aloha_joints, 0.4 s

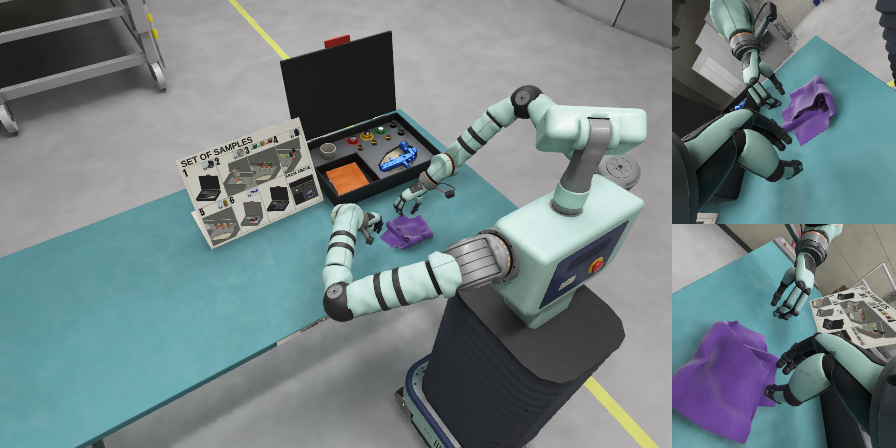R joints 107 25 -125 92 2 -1 112, 457 59 55, -1 8 -100, 35 94 7, 26, tips 13 20 104, 18 59 105, 3 59 105. L joints 32 62 -36 106 109 -63 -22, 435 208 56, 0 -11 -99, -34 93 -11, 25, tips 12 -21 104, 18 -58 105, 3 -59 105. Torso joints 285. Base. Camera -321 802 1180, 57 -34 -75, -52 -85 0
[0.552, 1.084, -0.635, 1.849, 1.908, -1.094, -0.383, 0.31, 0.012, -0.021, 0.104, 0.018, -0.058, 0.105, 0.003, -0.059, 0.105, 1.864, 0.444, -2.174, 1.606, 0.032, -0.022, 1.952, 0.33, 0.013, 0.020, 0.104, 0.018, 0.059, 0.105, 0.003, 0.059, 0.105, 0.285, 0.000, 0.000, 0.000]

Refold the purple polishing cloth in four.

[0.553, 1.084, -0.636, 1.849, 1.908, -1.094, -0.382, 0.31, 0.012, -0.021, 0.104, 0.018, -0.058, 0.105, 0.003, -0.059, 0.105, 1.903, 0.456, -2.209, 1.719, 0.246, -0.263, 2.123, 0.35, 0.013, 0.019, 0.104, 0.018, 0.060, 0.105, 0.003, 0.060, 0.105, 0.285, 0.000, 0.000, 0.000]
